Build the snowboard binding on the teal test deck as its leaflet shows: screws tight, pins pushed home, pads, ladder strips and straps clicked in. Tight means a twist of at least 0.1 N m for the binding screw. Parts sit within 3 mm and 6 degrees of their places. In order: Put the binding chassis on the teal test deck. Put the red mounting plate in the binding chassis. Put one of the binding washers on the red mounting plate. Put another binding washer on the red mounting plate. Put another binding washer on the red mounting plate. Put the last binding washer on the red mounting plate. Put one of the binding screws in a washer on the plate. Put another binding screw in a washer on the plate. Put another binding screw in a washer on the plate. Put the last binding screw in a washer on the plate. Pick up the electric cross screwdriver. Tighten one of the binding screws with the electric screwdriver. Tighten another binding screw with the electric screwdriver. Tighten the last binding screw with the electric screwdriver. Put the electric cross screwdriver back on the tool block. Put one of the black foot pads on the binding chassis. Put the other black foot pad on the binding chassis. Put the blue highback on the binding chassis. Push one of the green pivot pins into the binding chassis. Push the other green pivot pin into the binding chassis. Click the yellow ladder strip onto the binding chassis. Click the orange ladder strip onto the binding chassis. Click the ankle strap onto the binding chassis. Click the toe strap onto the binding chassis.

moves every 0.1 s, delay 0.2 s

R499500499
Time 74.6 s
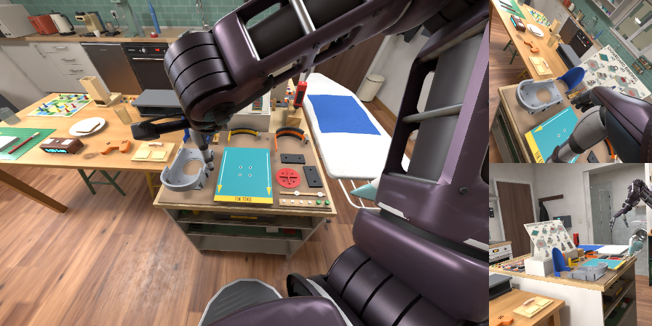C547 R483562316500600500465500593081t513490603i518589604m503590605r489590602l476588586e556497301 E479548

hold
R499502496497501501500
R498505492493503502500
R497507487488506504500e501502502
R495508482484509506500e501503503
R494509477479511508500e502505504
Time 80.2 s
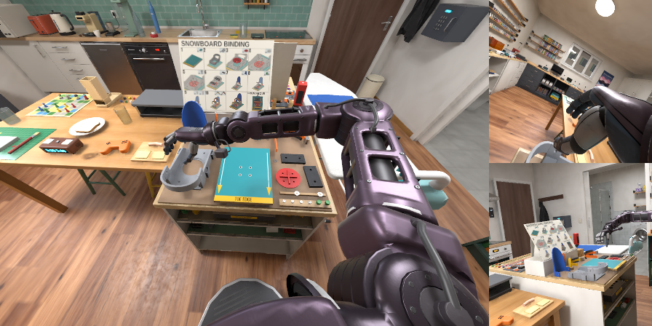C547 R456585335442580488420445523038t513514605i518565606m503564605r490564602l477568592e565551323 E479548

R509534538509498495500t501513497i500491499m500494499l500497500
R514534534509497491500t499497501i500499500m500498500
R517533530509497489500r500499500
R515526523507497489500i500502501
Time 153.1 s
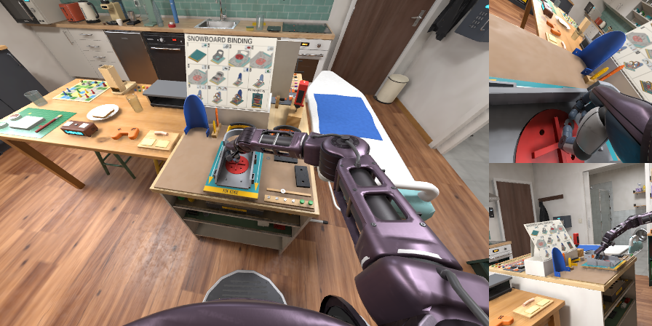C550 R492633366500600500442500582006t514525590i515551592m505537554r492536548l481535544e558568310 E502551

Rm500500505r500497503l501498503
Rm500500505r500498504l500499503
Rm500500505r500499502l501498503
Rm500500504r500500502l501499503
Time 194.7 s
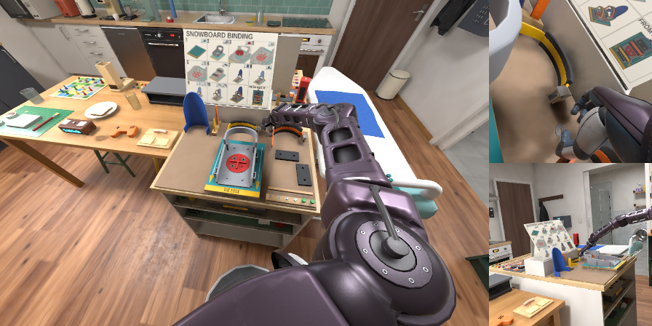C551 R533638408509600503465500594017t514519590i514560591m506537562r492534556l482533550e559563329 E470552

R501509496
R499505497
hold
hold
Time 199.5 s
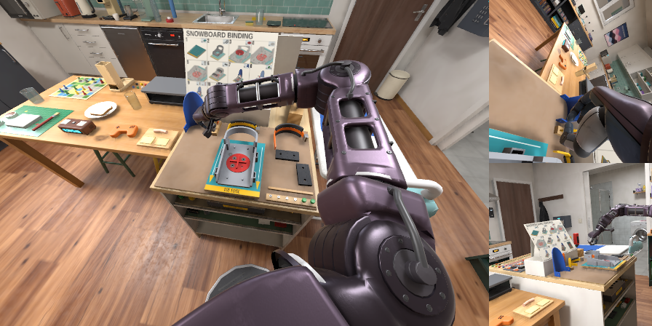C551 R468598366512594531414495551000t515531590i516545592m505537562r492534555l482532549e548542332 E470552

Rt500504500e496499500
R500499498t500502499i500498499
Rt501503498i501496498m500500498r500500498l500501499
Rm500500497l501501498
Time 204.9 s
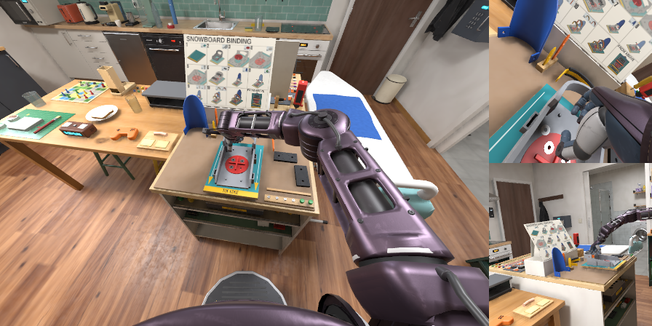C549 R490622372493600497519505598017t514519590i514560592m505536562r492534555l482533550e544555314 E500550

Re498502499
hold
hold
hold
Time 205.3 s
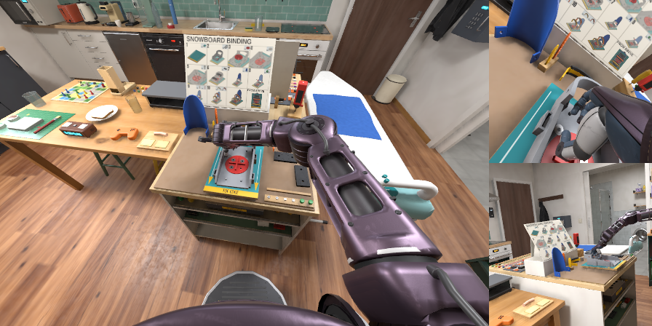C549 R487627372492600502524500597017t514519590i514560592m505536562r492534555l482533550e540559313 E500550

hold
R500500499
R501500500
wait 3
R499507498
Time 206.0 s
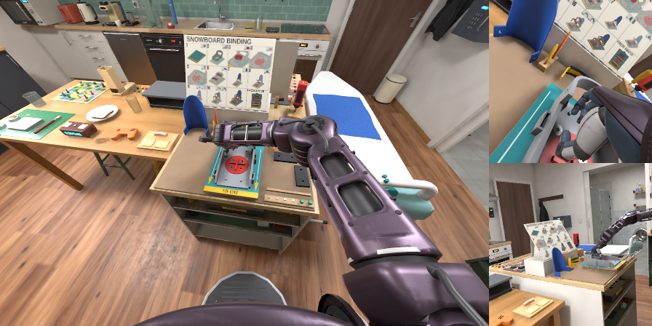C549 R488627372492600502523500597017t514519590i514560592m505536562r492534555l482533550e540559313 E500550

R498514498501500500500
R497516499
R498515499
R499512498
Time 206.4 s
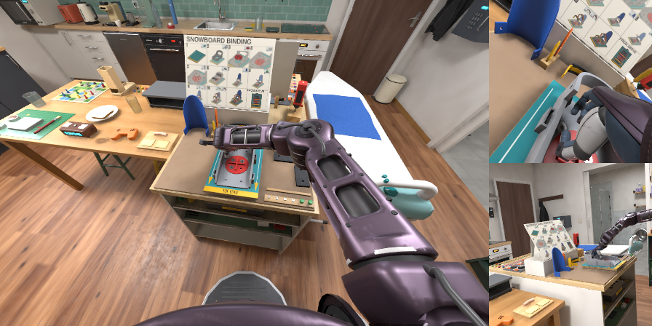C549 R488631372492600502523500597017t514519590i514560592m505536562r492534555l482533550e539561313 E500550

R499509499
R499505499
hold
hold
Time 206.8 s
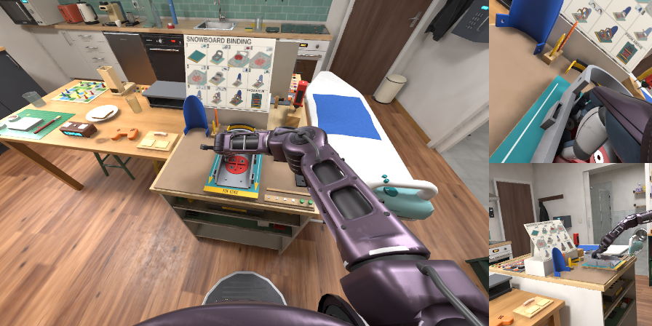C549 R487636372492600502523500597017t514519590i514560592m505536562r492534555l482533550e538565312 E500550

hold
Rt501505500i501495500
hold
Ri501495500
Ri500495500
Rt500501500i500495500
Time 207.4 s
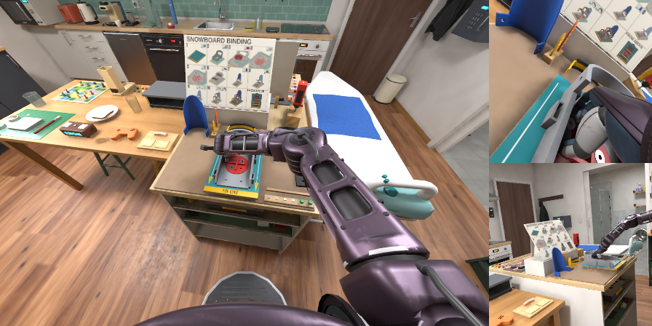C549 R487636372492600502523500597012t514522590i514557592m505536562r492534555l482533550e538565312 E500550

Rt499498500i500495500
Rt500496500i501495500
Ri501495500
Rt500498500i501495500
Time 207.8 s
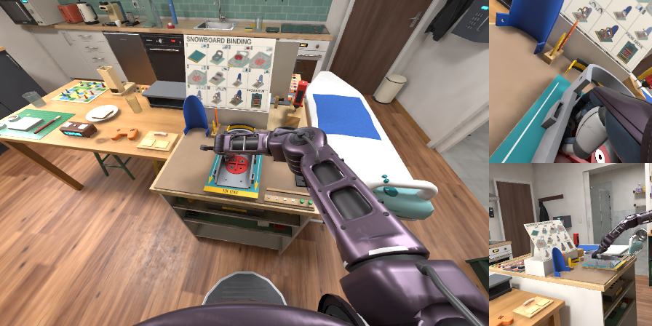C549 R487636372492600502524500597008t514523590i515551592m505536562r492534555l482533550e538565312 E500550

Ri501495500
hold
Rt500503499i500498498r500500499
Rt500506498i500497497m500500498r500500497l501500498
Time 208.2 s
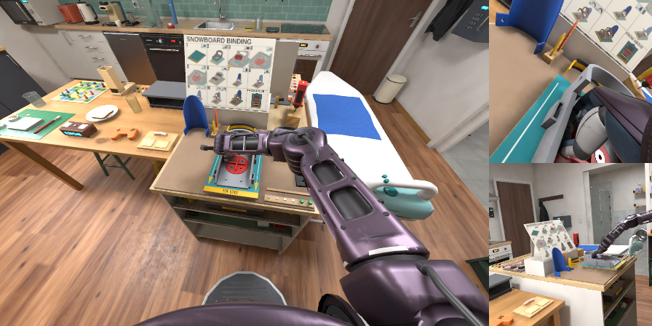C549 R487636372492600502524500597008t514520590i516546592m505536562r492534555l482533550e538565312 E500550

Rm500500497
Ri501495497
Rt500503499m500500497r500500498l500500498
Rm500500497r500500498
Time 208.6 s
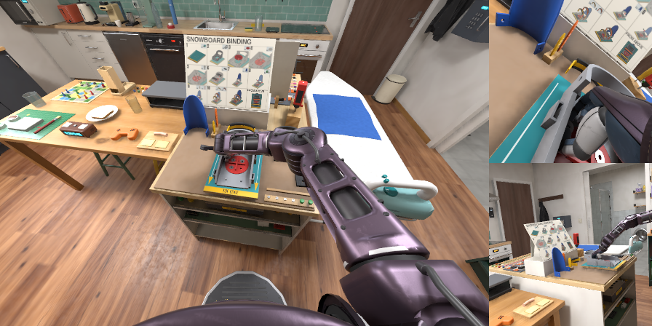C549 R487636372492600502524500597007t514522591i515547592m505536560r492534553l482533548e538565312 E500550

hold
Rm500500497r500500498l500500498
R500498499
R500494499
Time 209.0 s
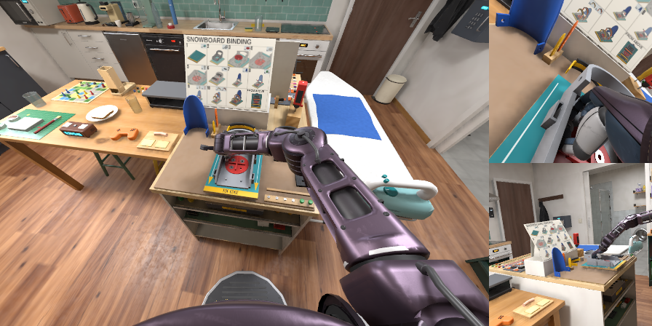C549 R487636372492600502524500597006t514523591i516548592m505536557r492534551l482533546e538565313 E500550

R499489499
R499486499m500501499r499501499l500501499
R499484499500499500500
R501482500498497500500e505485502
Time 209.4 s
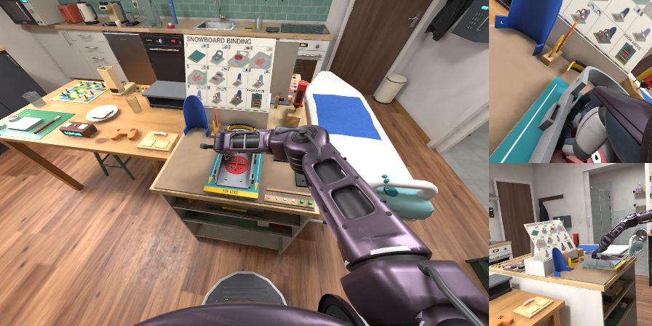C549 R487633372492600502524500597006t514523592i516547592m505536555r492533550l482533545e538564313 E500550

R502483501496493500500
R504486502494488501500t500503497r500501499l500501500
R506489501493484501500
R508490499494483501500
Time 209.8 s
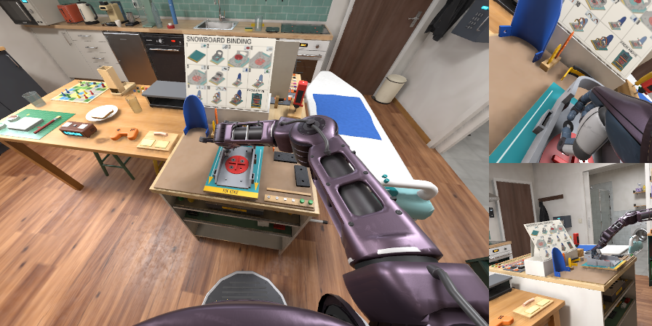C549 R488626372492600499519502598007t514523592i516547592m505537554r491534549l482534544e541558313 E500550

R507491496495482502500
R508493493496481502500
R508495489498481502500
R509497486500481502500
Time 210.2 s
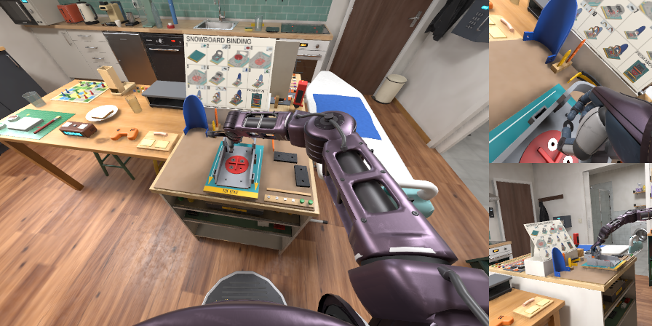C549 R491622372491599488494511599007t514523591i516548593m505537554r491535548l482535544e548556313 E500550

R509498483502482502500e527498496
R510500479503482502500e529496494
R510502477505483502500
R510505476507483501500
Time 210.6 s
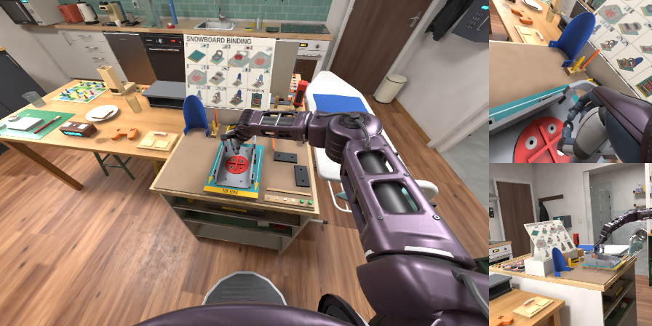C549 R495621366492599486466510594007t514523591i516548593m505537554r491535548l482535544e559555312 E500550

R508510479506486500500
R504515485504492500500
R501519492502496500500
R500518497
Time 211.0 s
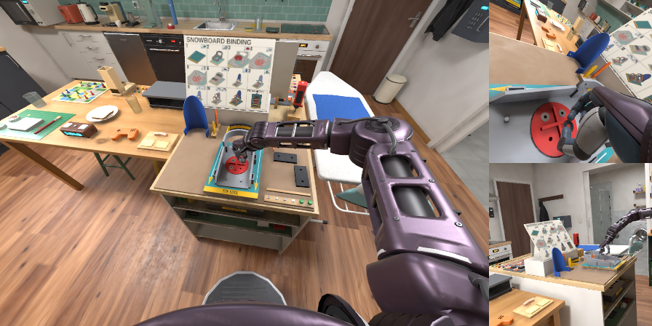C549 R499624357493600494445502583007t514523591i516548593m505537554r491535548l482535544e570557309 E500550

R499513499
R499506499
hold
hold
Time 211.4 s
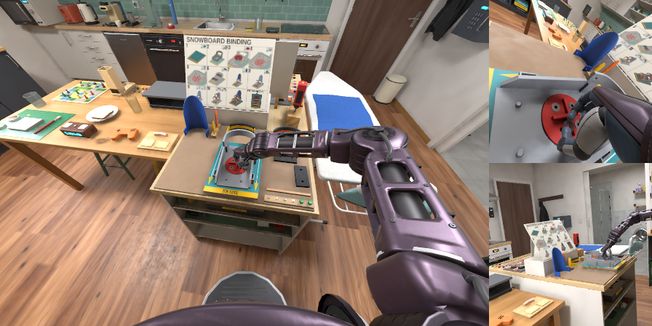C549 R500631355493600495442500581007t514523591i516548593m505537554r491535548l482535544e571561308 E500550

R499499499
hold
hold
R498499499
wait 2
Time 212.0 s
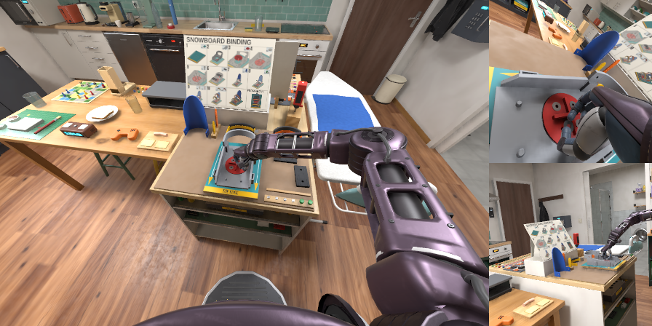C549 R500631355493600495442500582007t514523591i516548593m505537554r491535548l482535544e571562308 E500550

hold
R499502499
R499504499
R498505499
R498504499t499502498i500495498
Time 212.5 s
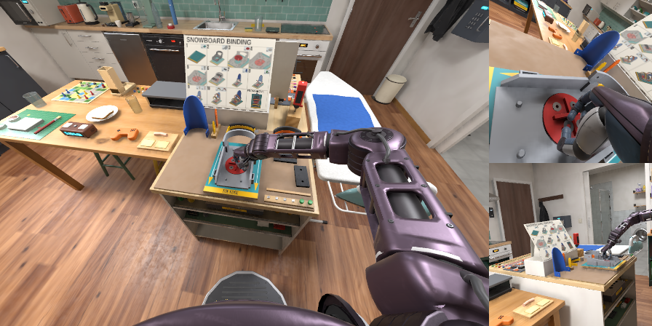C549 R499632355493600495442500582007t514523591i516548593m505537554r491535548l482535544e571562308 E500550

R499503498t500501499i500498499
Rt500499500i500501500
Rt500496500i500503499
Rt500495500i500504499
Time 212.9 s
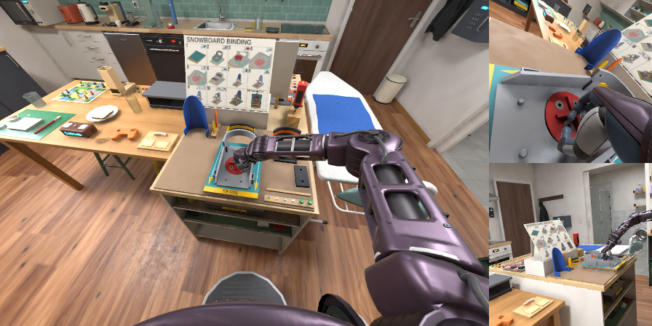C549 R499634355493600495442500582007t514523591i515548593m505537554r491535548l482535544e570563308 E500550

Rt500499500i499508500m500499503r500500501l500499502
Rt500503500i499506500m500500505
Ri499503500m500500505r500499505
Rm500500505l501498503
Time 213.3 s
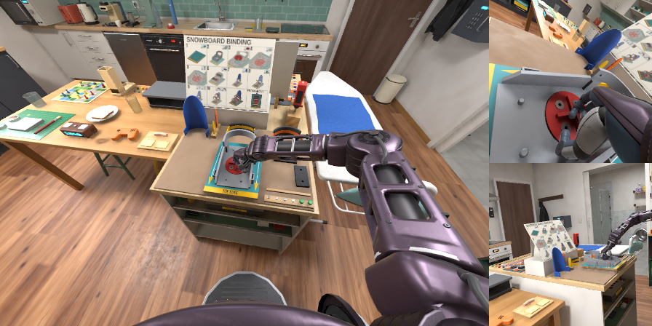C549 R499634355493600495442500582013t514520591i515554592m505537555r491535549l481534545e570563308 E500550

Rr500500503
Rr500500502l501499503
Rm500500501r500500502
Rm500500501
R499498499l500500501
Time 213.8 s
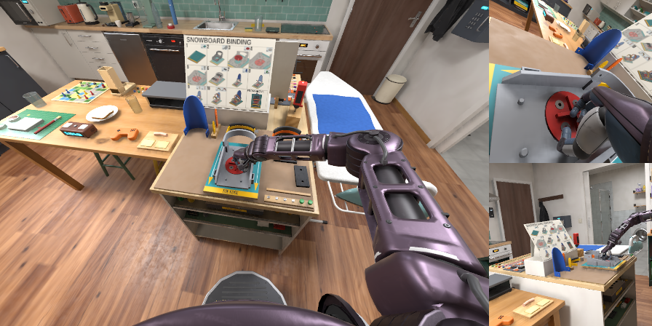C549 R499634355493600495442500582011t514523591i514555592m505536561r491534553l482532549e570563308 E500550

R499494499r500500501
R499489499
R499483499e502487501
R499478500e501483502
R499481499
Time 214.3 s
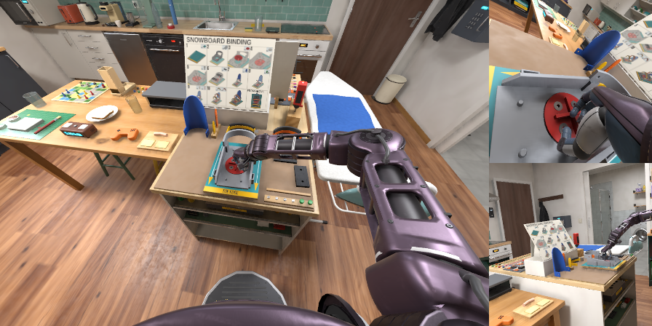C549 R499631355493600495442500582010t514523591i514555592m505536562r492534555l482532550e571562308 E500550

R499485499
R499492499
R498497499
hold
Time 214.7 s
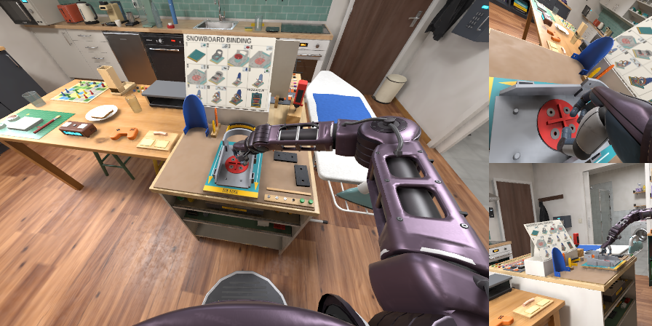C549 R500623355493600495442500582010t514523591i514555592m505536562r492534555l482532550e572555308 E500550

hold
hold
Rt500498503i500503504m500500504
Rt500489510i498514511m499504518
Rt500477514i502525513m498523537
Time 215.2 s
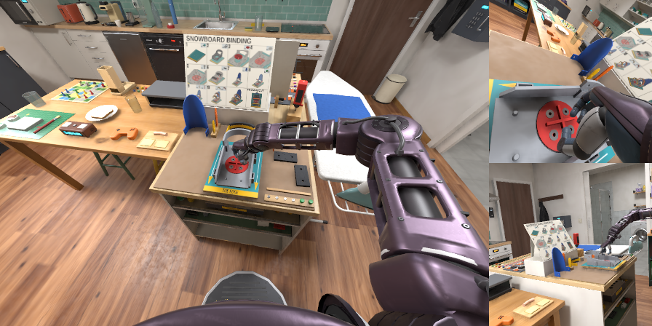C549 R499622355493600495442500582010t514523591i514555592m505536562r492534555l482532550e572555308 E500550

Rt501472509i505527507m500544538
Rt499477503i506519501m500545524
Rt498488499i504508499m502534507
Rt498494499i502504499m501517500
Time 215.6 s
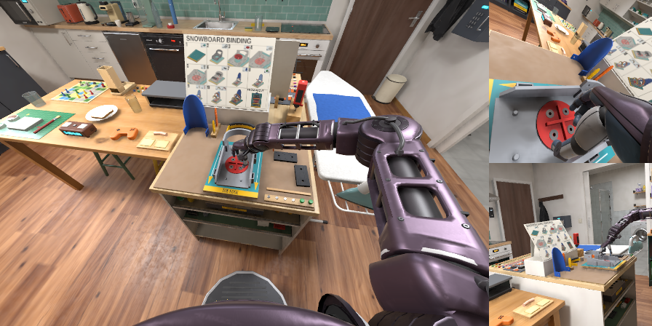C549 R499622355493600495442500582052t515503605i515580606m504555598r492534555l482532550e572555308 E500550

hold
Ri501501500
R500499498t500506501i500493501m500493500
R503496493500498500500t500511501i500484501m500487500
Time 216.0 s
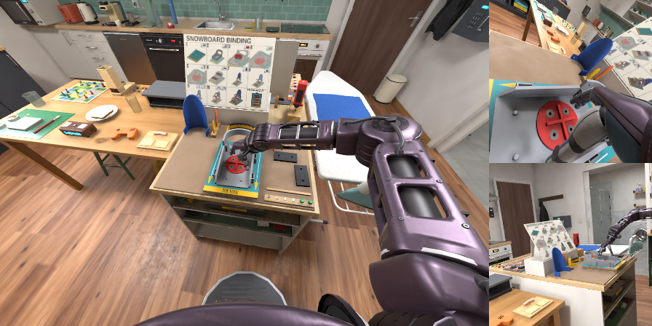C549 R499622355493600495442500582081t513490603i519589604m505589605r492534555l482532550e572555308 E500550

R508493487499495499500t500514501m500488500
R514489478499491499500t500512500i500489500m500488500
R520487470498488499500t500512500i500488500m500488500
R525488465498486499500t500513500i500487500m500488500
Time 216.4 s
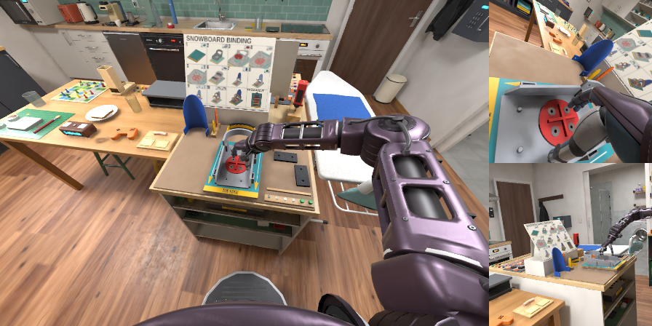C549 R501621353494600494439501580065t513500605i520576605m505579605r492534555l482532550e575554307 E500550

R528492463499484499500t500513500i500488500m500488500e532488480
R530501463501483499500t500511500i500489500m500488500e533493477
R529509465502484499500t500510500i500495500m500490500e530500477
R528517469503485499500t500503500i500496500m500495500
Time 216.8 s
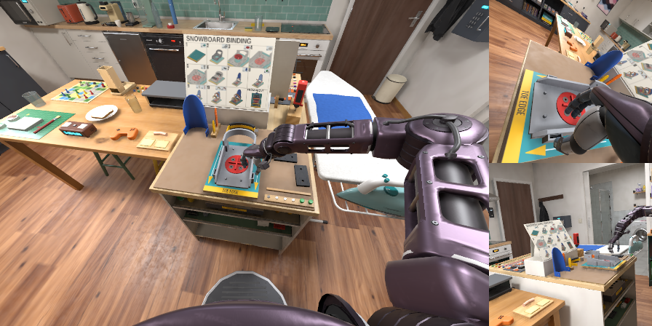C549 R512616339497600492425503566036t513514605i520562605m505565605r492534555l482532550e588549300 E500550

R525521474504487499500t500504500m500497500
R518520481504491499500t500502499i500497499
R511514488503494499500t500507498i500496499m500496499r500500498l500501498
R505508494t500502500i500499500m500499500r500499500l500501500
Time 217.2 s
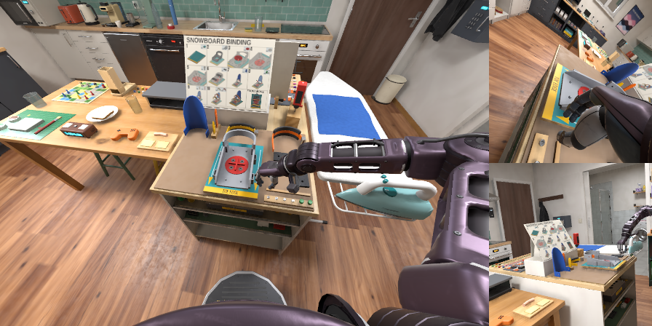C549 R524624326499600497412500548021t513522605i520555605m505556605r492534555l482532550e599552290 E500550

Rt500505499i500498500m500498499r500500499l500501499
Rt500498501i500502501m500501501r500500501l500500501
hold
R499501500
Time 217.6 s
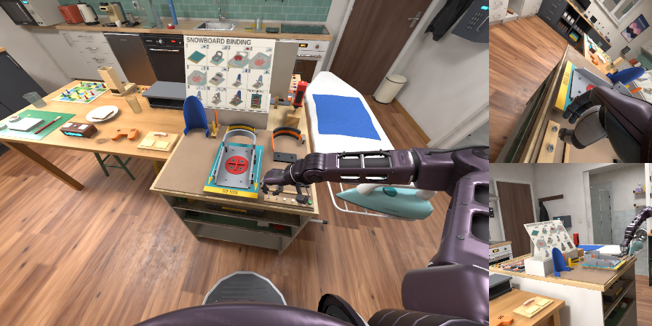C549 R527628323500600500410500543013t513527604i520552605m505553605r492534555l482533549e602554288 E500550

R499507500m500501500
R498513499t500499500
R498515500
R498514500
R499511499
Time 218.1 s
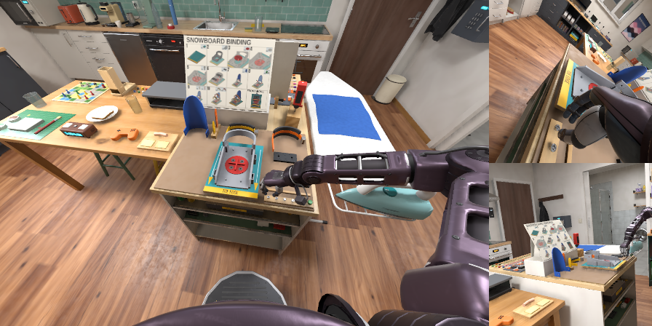C549 R527631323500600500410500543017t513525604i520554606m505555605r492534555l482533550e601556288 E500550

R499508499
R499504500
hold
R499500499
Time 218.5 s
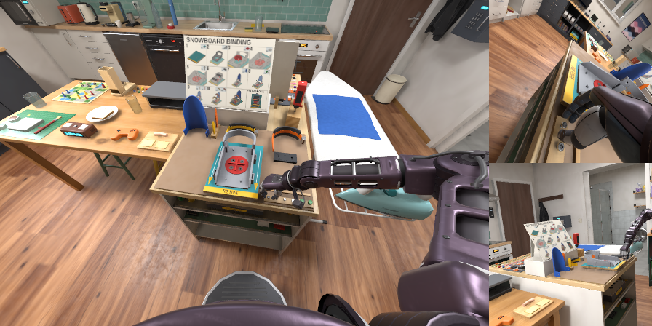C549 R527636323500600500410500544018t513524604i520554606m505555605r492534555l482533550e600559289 E500550

Rt500505500i500494500m500495500
hold
Ri500494500m500494500
Rt500504500i500493500m500494500
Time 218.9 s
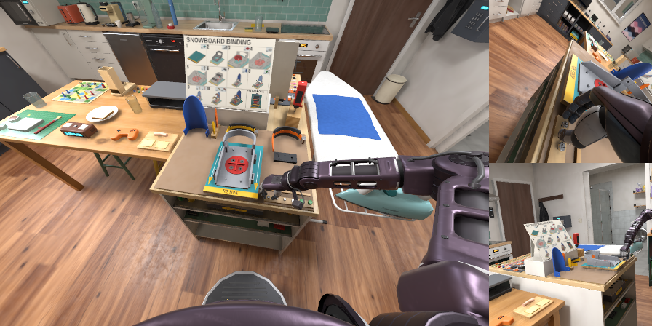C549 R527636324500600500410500544014t513526604i520552606m505553606r492534555l482533550e600559289 E500550

Rt500504500i500494500m500494500
Rt500504500i500494499m500494499
Rt500502499i500496499m500498499
Rt500505498r500500499l501500499
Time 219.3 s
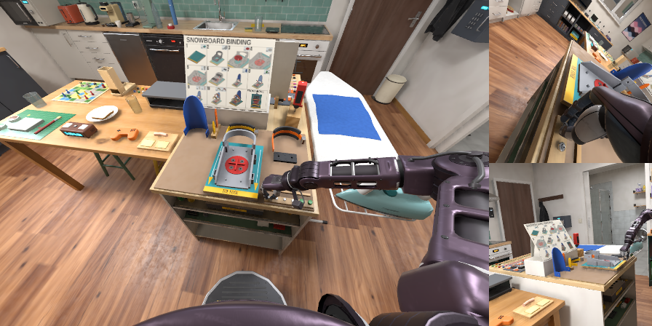C549 R527636324500600500410500544004t513530605i520545606m505547606r492534555l482533550e600559289 E500550

Ri499498499r500500498l501500498
Rm500499499
Rt501503499r500500498l500500498
hold
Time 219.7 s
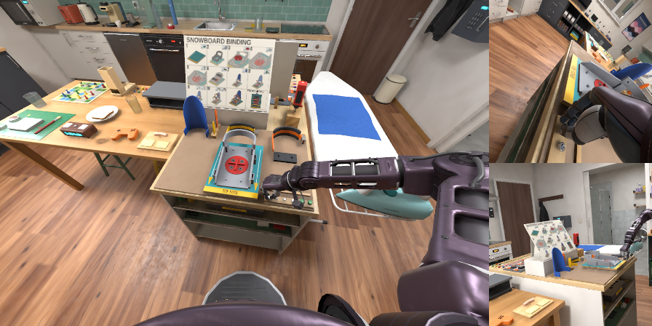C549 R527636324500600500410500544002t512530604i520544606m505546606r492534554l482533549e600559289 E500550

hold
hold
hold
R499501500
hold
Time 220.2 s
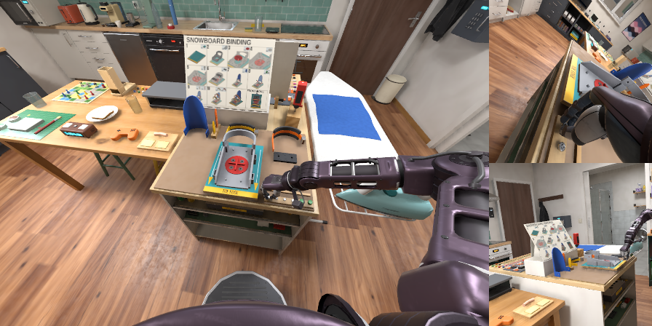C549 R527636324500600500410500544003t513530604i520544606m505546605r492534553l482533547e600559289 E500550

hold
R499495499
R499490499
R499485500i499497499r500501499
